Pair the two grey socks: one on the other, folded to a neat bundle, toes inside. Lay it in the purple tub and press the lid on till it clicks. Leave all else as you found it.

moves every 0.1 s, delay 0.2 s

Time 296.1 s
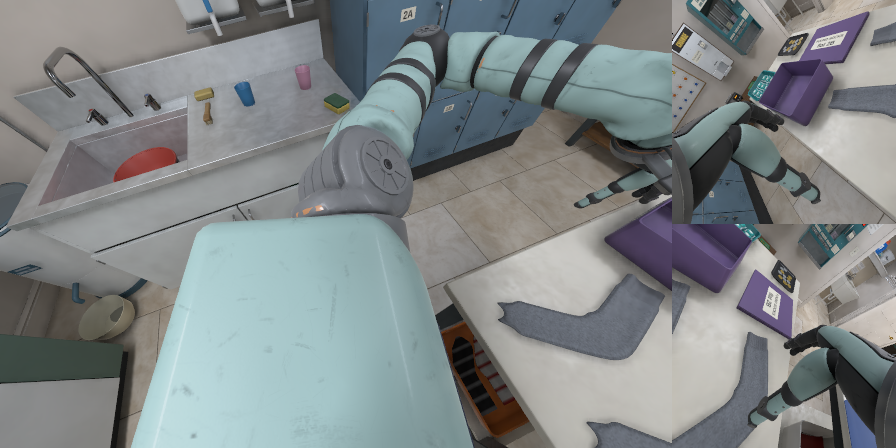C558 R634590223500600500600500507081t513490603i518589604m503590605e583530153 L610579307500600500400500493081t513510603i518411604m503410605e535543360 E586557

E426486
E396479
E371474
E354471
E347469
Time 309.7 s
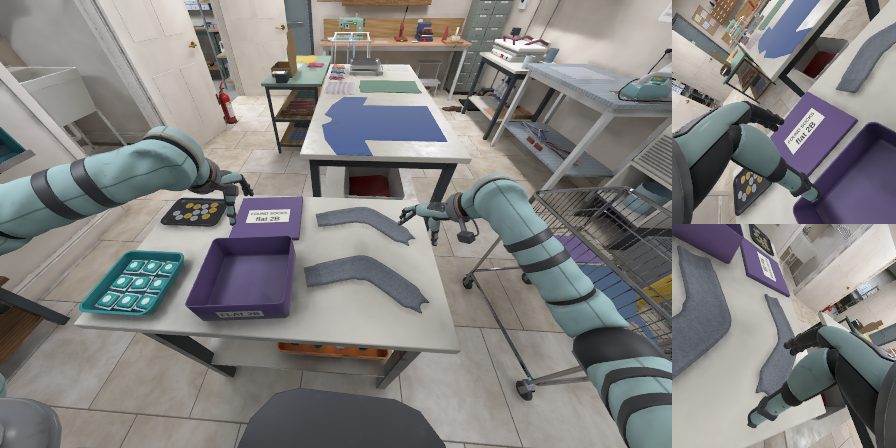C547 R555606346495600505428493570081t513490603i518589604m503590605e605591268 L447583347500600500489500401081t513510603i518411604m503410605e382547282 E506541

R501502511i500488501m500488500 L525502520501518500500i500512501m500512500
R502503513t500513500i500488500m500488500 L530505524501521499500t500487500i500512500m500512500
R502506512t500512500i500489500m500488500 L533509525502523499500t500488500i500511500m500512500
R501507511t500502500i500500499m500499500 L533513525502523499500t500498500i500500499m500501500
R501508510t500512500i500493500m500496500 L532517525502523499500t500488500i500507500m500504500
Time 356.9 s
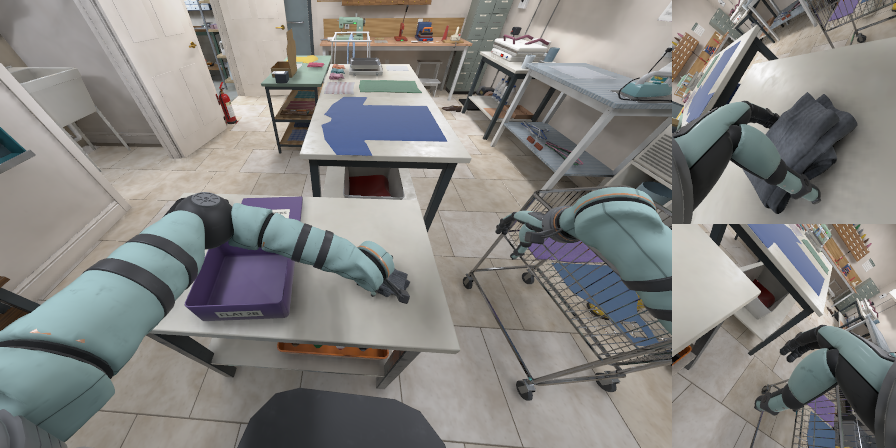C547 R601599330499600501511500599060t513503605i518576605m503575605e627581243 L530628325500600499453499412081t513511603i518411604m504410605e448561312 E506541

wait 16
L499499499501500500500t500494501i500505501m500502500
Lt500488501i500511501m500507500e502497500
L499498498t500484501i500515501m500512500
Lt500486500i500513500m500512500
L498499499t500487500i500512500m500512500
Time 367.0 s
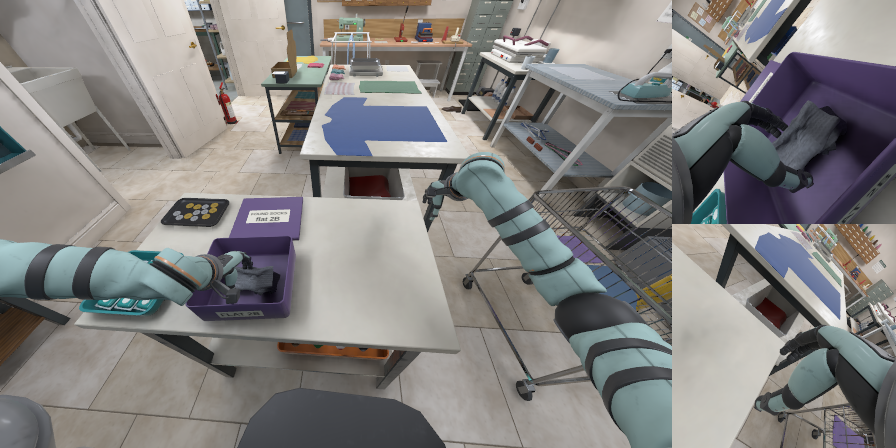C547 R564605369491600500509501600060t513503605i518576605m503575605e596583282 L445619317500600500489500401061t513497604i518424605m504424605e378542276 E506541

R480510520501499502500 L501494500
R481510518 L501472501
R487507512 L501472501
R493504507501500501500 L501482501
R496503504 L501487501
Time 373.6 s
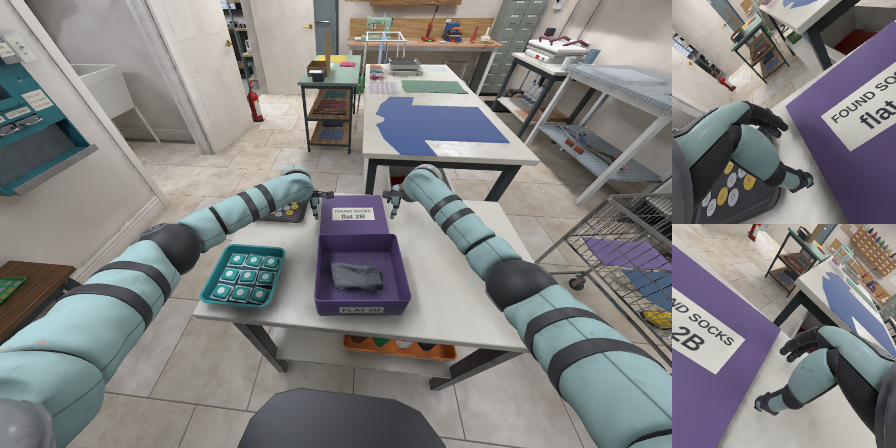C547 R547624386486599501508500600060t513503605i518576605m503575605e575581291 L486624386514599501506500400061t513497604i518424605m504424605e431575307 E506541

R498503498 L502504498
R496499498 L503500498
hold
L501499499m500501500
hold
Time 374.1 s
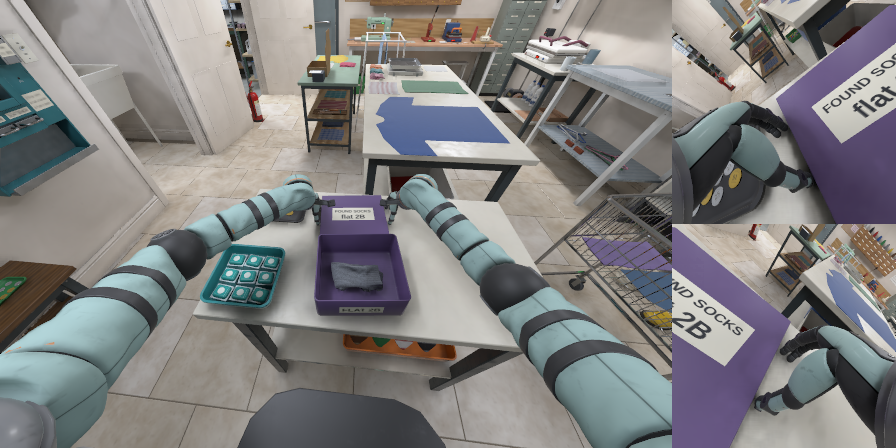C547 R546628386486599501508500600060t513503605i518576605m503575605e574582291 L486628386514599501506500400061t513497604i518424605m503424605e432576307 E506541

Rm500501500
L501499499
R499498498
R498498498 L502499499
R498498499 L503499499
R498498499 L503499498
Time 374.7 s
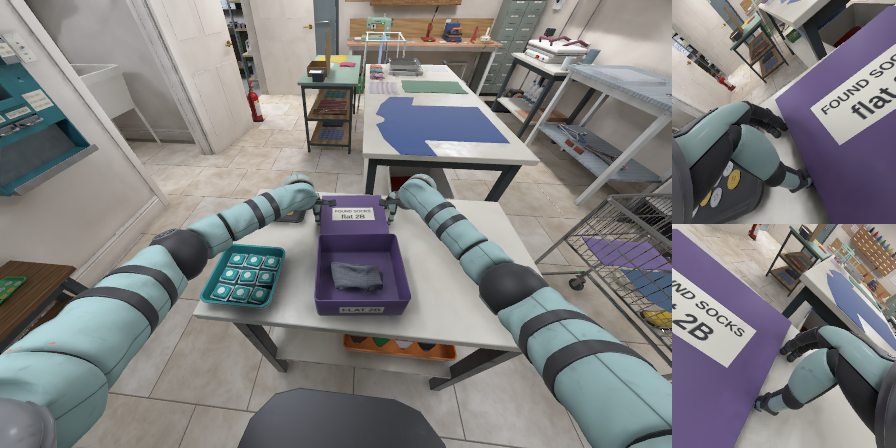C547 R546628386486599501508500600060t513503605i518576605m503576605e574582291 L487628386514599501506500400061t513497604i518424605m503424605e433576307 E506541

R498498498 L503499498
R498497498 L503498498
R498490499 L503491498
R498481499t502500500 L502481499t502500501m501500501
R498469498t503500500 L502468498i501501500
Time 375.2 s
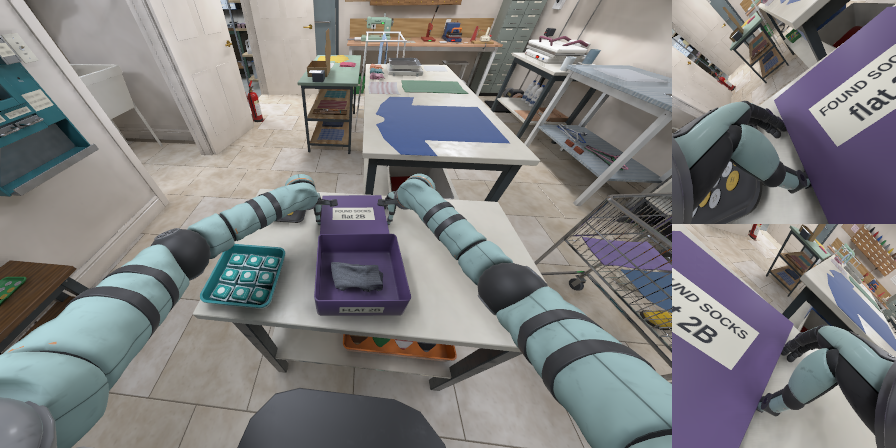C547 R545628385487599501508500600060t511503605i517576605m503576605e573582291 L488628386513599501506500400060t511497604i517424605m503424605e433576307 E506541

R498460496500500501500 L502459497t503499501m500499500
R498457491t504500500 L503456492t503500500i501500500m499500500
R498459484i501499500 L503459485t502495500i501503500m499502499
R497468474t505499500 L502467474t502490500i501506500m500504499
R497478464i502499500 L502477464t503486499i501509500m500505499
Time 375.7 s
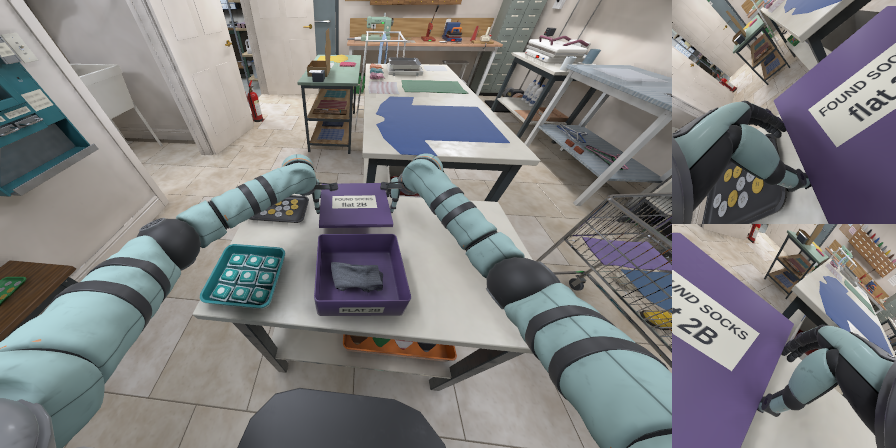C547 R545610383486599501508500600060t510503604i517576605m503576605e579579291 L488610384513599501506500400060t511497605i517424605m503424606e428569308 E506541

R498485459t506500500 L502485459t503490500i501507500m500503500
R498491457 L503490457t503497500i501504500m500500501
R497495456 L503494456t502503500i502501500m500498500
R497497456t507501500 L502496455t502505500i502499500
R498499456i502501500 L502497456t502505500m500498500
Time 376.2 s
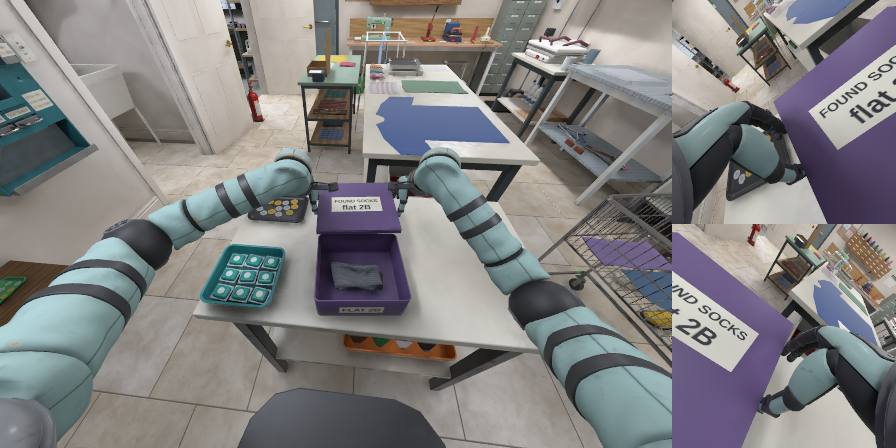C547 R545601364486599502508499600060t511503604i517575605m503576605e588589282 L488601365514599502506501400047t511487604i516428605m503428605e417569305 E506541

R498499455t508501500 L502499456t502505500i502499500
R498500456 L502499455t502505500i502498500
R498501456 L502500455t503505500m500499500
R498503456 L502503456
R497505459t508501501 L502505458t503504500
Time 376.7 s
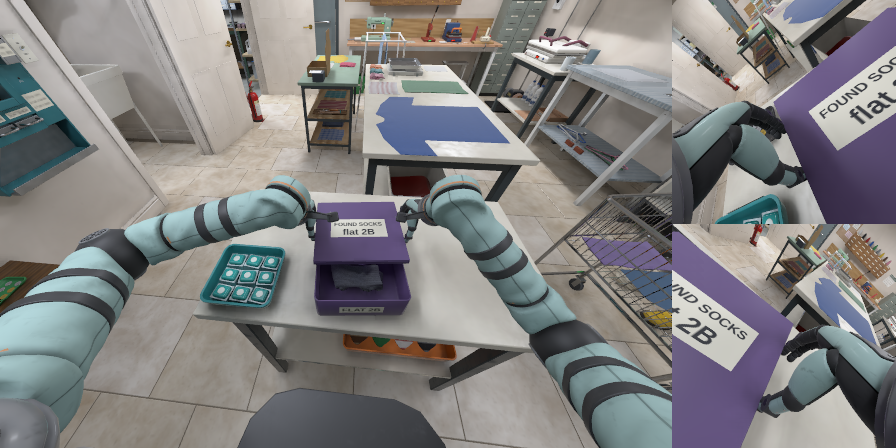C547 R545601340486599502508499600060t512503604i518575605m503576605e596597270 L487601341514599502506501400052t510491604i516427605m503426605e410571301 E506541

R498507469 L502506469
R498508481 L502507481t503504500
R497505491 L502504490
hold
hold
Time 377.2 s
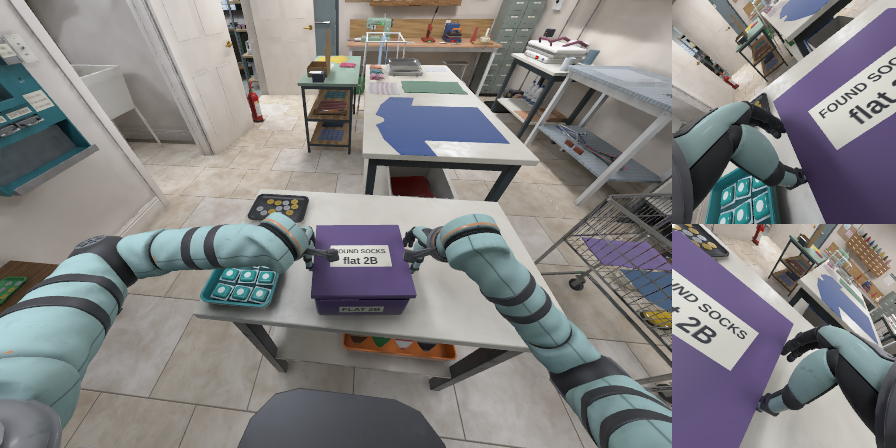C547 R545605325486599502508500600060t512503605i518575605m503576605e599602262 L487605326514599501506500400054t510492604i516426605m503425605e409573300 E506541

Rt508501500
R498498498500500500500
R497497498501500499500 L501499498501501498500
R495496497502501498500 L500501498502501497500
R495496497502501497500t508501500i501501501 L500502497502500497500
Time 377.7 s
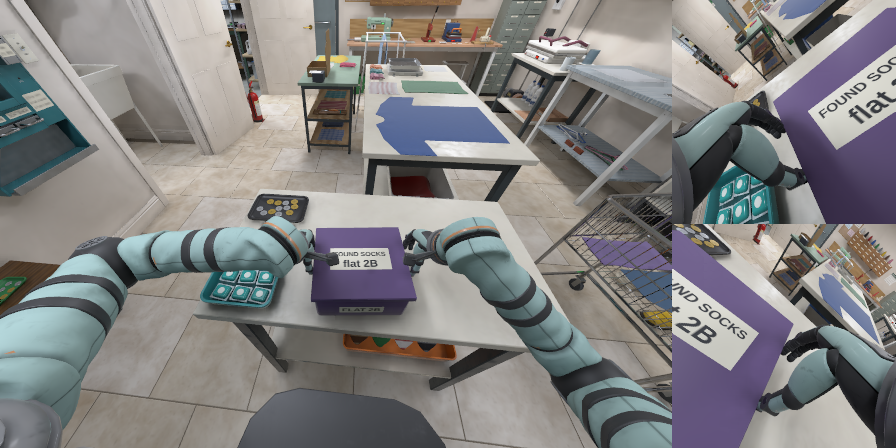C547 R544605324487599502508499600060t512503605i518575605m503576605e599601262 L487605325514599501506500400054t510492604i516426605m503425605e408573299 E506541

R497498498502500498500 L501503498502500497500
R498500499 L502502499
R499501500i501500500 L504501500
R501500502t505502500i501503499 L505500501
R502500502t502506500i500500499m500498500 L506499501
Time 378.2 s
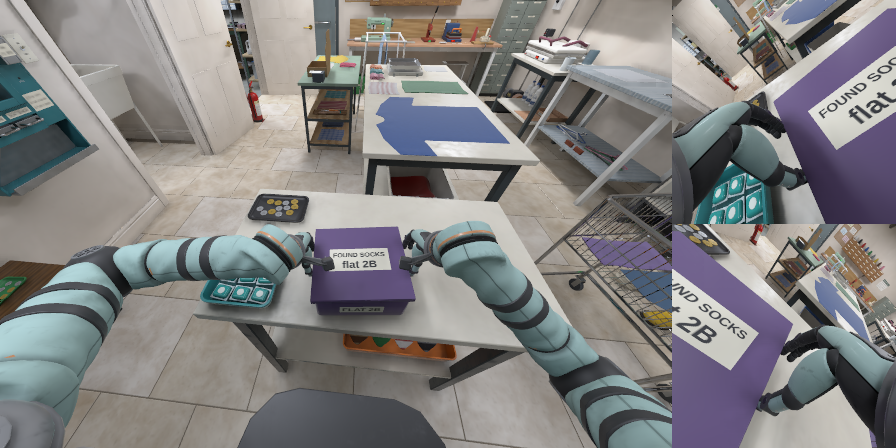C547 R545605324490599504508496600060t512503604i518576606m503576605e599601263 L487607325518598504506503400054t510493604i516426605m503425605e407576298 E506541

R501502501499500501500t501510500i500497500m500496500 L505498501500501501500
R499504500498500502500t501508500m500497500 L503499500499501502500
R499504499498500502500t502504501m500499500 L502500498498500502500
R498504499498500502500t502500500m500501500 L502501498498500501500
R498504498498500502500t503498500 L502499499498501501500
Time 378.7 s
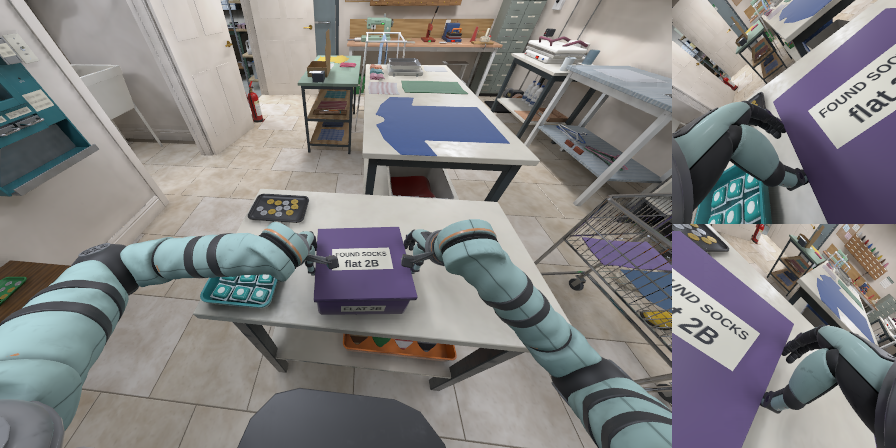C547 R545607325488599502508499600053t510509604i517575606m503573605e599602262 L488608326515599502506501400055t510493604i516426605m503425605e409575299 E506541

R497503497499500502500t503498500i501499500 L501499499
Rt503498500m500501500
R498499498t503497500 L501498498500500500500
hold
Ri501500500m500501500
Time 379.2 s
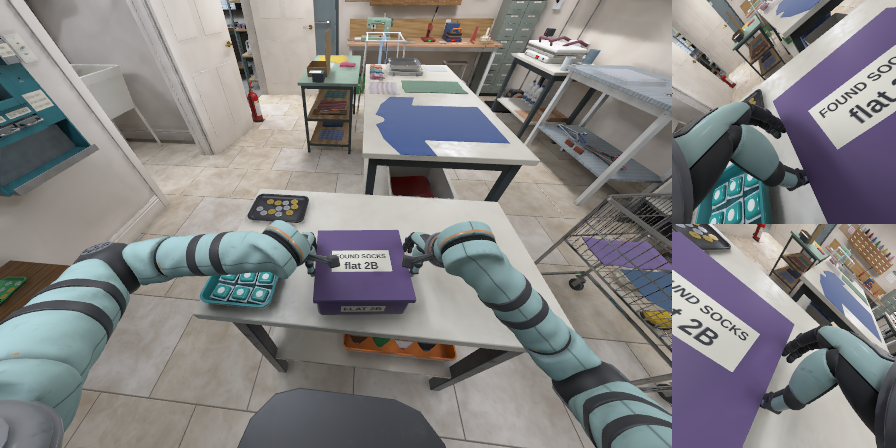C547 R545608325486599501508501600055t510507604i516575605m503574605e599602261 L488609326514599500506499400055t510494604i516426605m503425605e409575299 E506541

hold
R499499499
R504499499t503497500m500501500 L496498499t502503500i502498500m500499500
R509499498t503496500i502502500m500502500 L491498499t502504500i502497500m500498500
R510497498t501496500i501503500 L490497499t501504500i501497500m500497500
R508494499m500502500 L492494499
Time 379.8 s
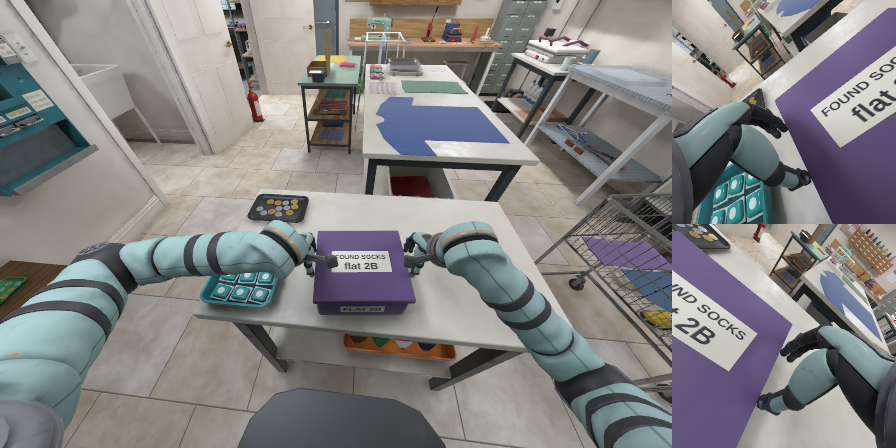C547 R547609325486599500508501600059t512504604i517575605m503576605e601602259 L486608326514599500506499400059t512496604i518425605m503424605e407575298 E506541

R504487499t500498500 L496487499
R499481499 L501481499t500501500
R490483499 L510483499
R481489499 L518489499
R477497500 L522497499
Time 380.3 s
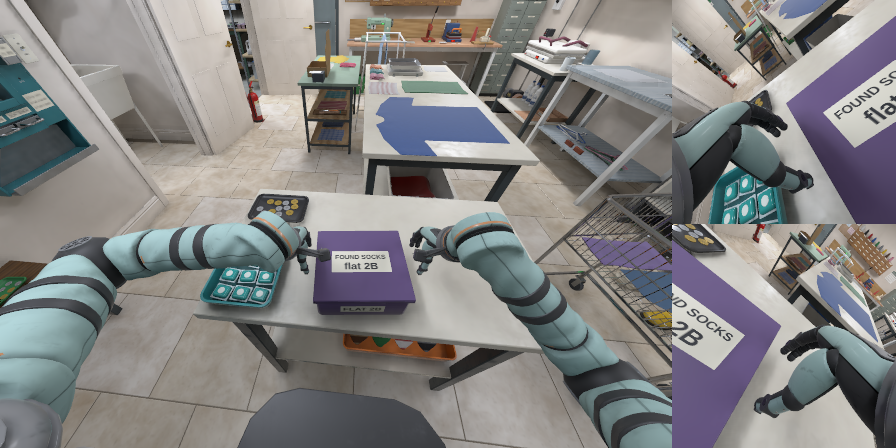C547 R546602325486599500508501600064t512501604i518577605m503577605e602599263 L487602326514599500506499400063t512498604i518423605m503422605e407570300 E506541

R477504499 L523503498
R484507498 L516506498
R493506499 L507506499
R498503499 L502504498
hold
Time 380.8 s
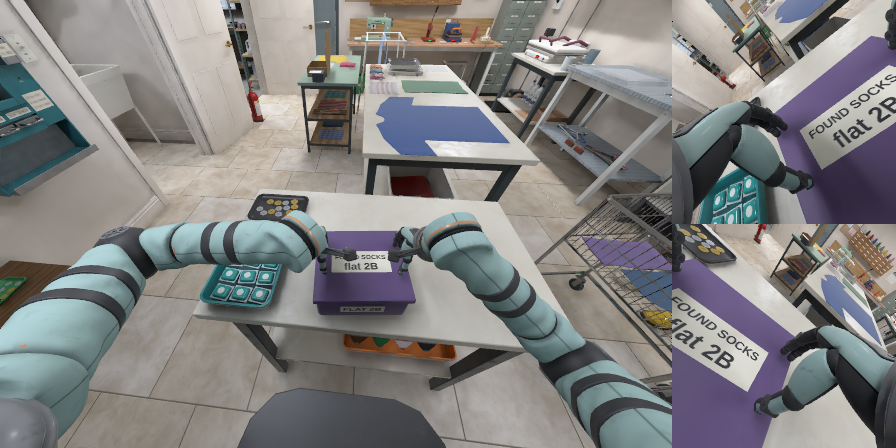C547 R538604325486599500508501600064t512501604i518577605m503577605e596600267 L495604325514599500505499400063t512499604i518423605m503422605e416572304 E506541

hold
hold
R500501499 L500501500
R499505499 L500505499
R499506498 L500506498
R499505498 L501505498
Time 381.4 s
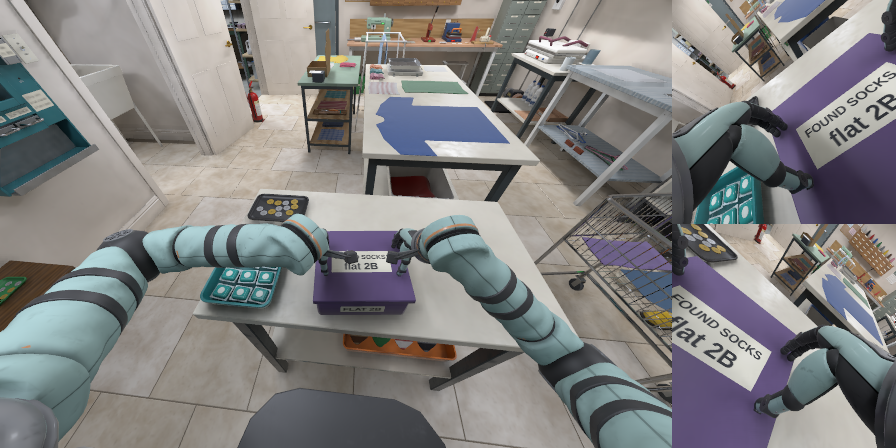C547 R538606325486599501508500600064t512501604i518577605m503578605e596601266 L495606326514599500506499400063t512499604i518423605m503422605e416573304 E506541

L501505499m500501501
R499504500 L501505500
R499505501 L501506500
R499506500m501498502 Lm500501502
L501507499m501501502
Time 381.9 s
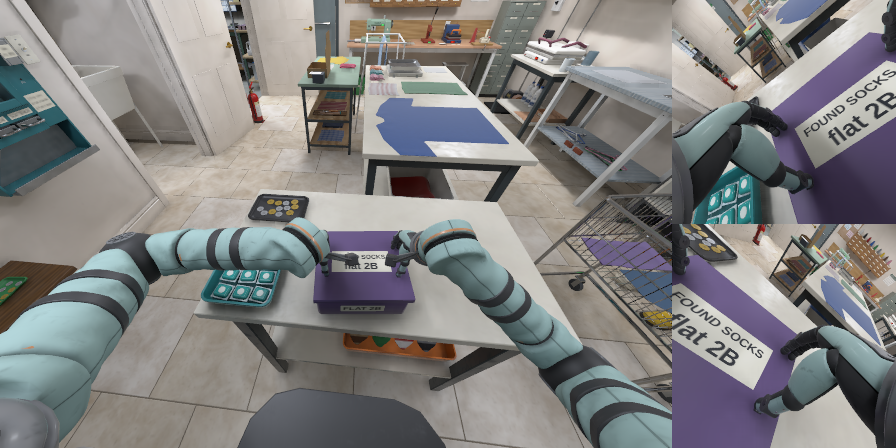C547 R538607326487599502508499600065t512501604i518577605m503579604e596601267 L495607327514599502506501400064t512499604i518423605m503422604e417574304 E506541

hold
Rm501498503 Lm501501503
Rm501497503 Lt501500501
hold
hold
Rm500497502
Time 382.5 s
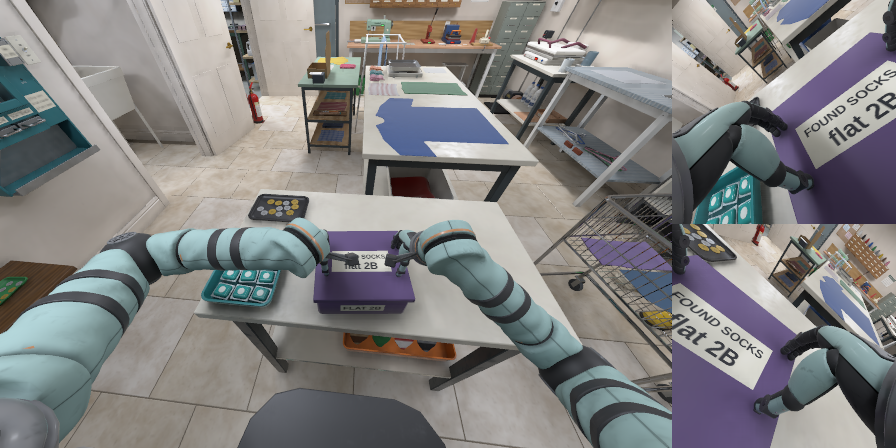C547 R538607326487599503509498600065t513501604i518577605m504579605e596601267 L495606327513599503506502400064t512499605i518423605m504422605e417574305 E506541

R500500501 L500502499
R501489500 L499491499
R504477499 L496479499m500501502
R509468496m500500499 L490467498m500500499
R515466492m500501499 L483465494t500500499
R521469489m500502499 L477469493m499499498
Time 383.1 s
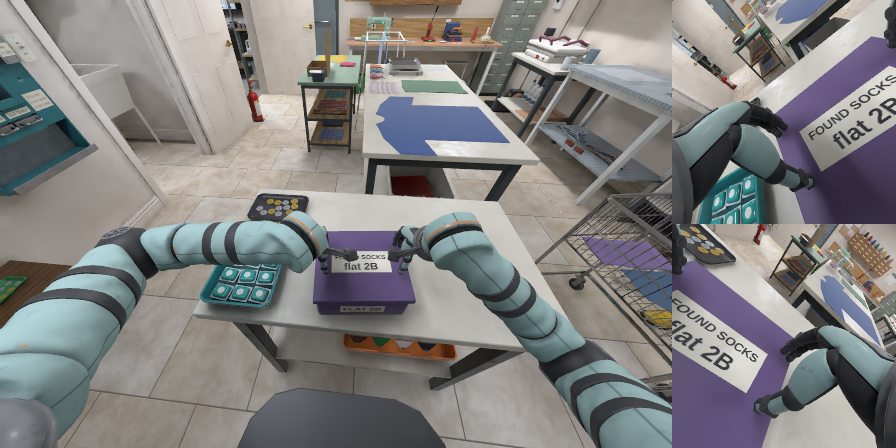C547 R539600324486599501508501600063t513501604i518577605m504576607e598596269 L494600325514599500506499400063t513499605i518423605m504423607e414567304 E506541

R523475490 L476477495
R521483492e517488495 L478484497
R514491495e509495495 L484490498
R506496498e503498498
hold
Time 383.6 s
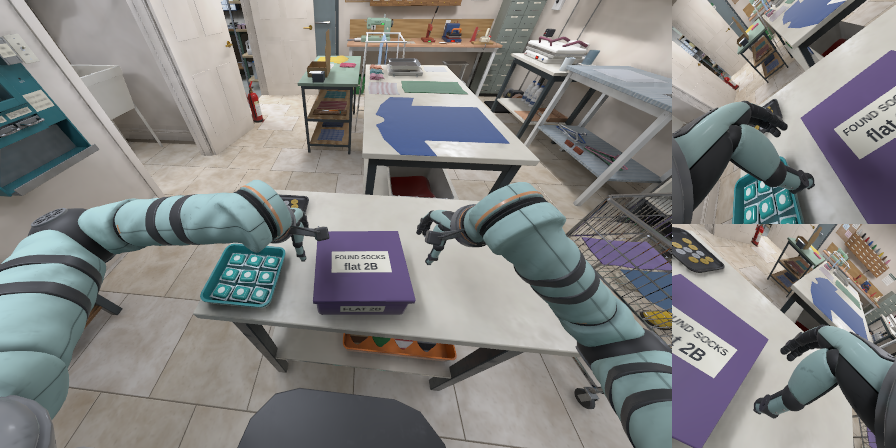C547 R550587321486599501508500600064t513501604i518578605m504578606e608588269 L482588324514599500505499400064t513499604i518423605m503422605e403558301 E506541

hold
hold
hold
hold
hold
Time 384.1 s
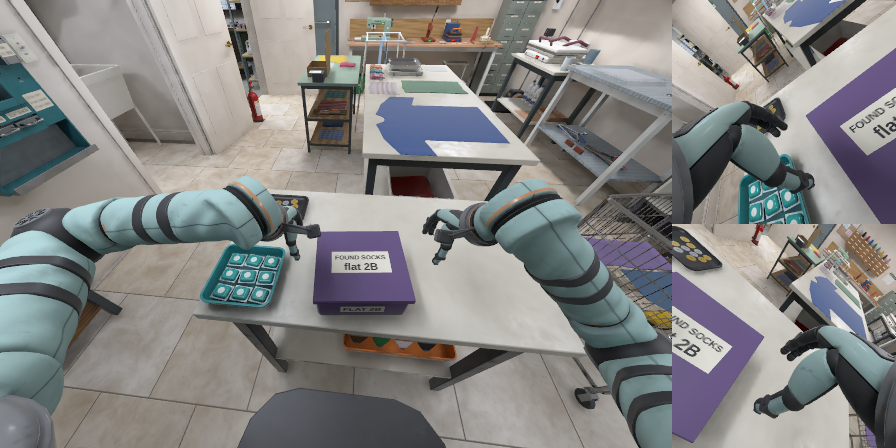C547 R551587320486599500508501600064t513501604i518578605m504578606e608588269 L481587324514599500506499400064t513499604i518423605m503422605e403558301 E506541

hold
hold
hold
hold
hold
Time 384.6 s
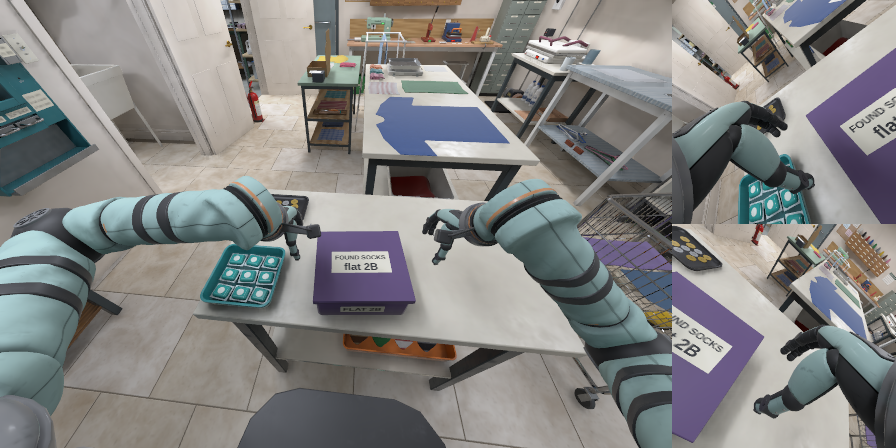C547 R551587320486599500508501600064t513501604i518578605m504578606e608588269 L481587324514599500506499400064t513499604i518423605m503422605e403558301 E506541

done
